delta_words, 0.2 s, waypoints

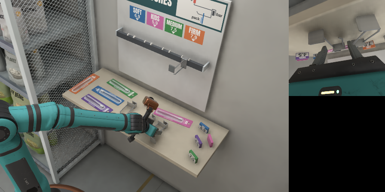R 90 1075 1000, 47 71 53, -75 0 66, 64. Camera 1111, 2 65 76, 100 -4 0

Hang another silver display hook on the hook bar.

R right 3 down 17 away 3 tipaway 0
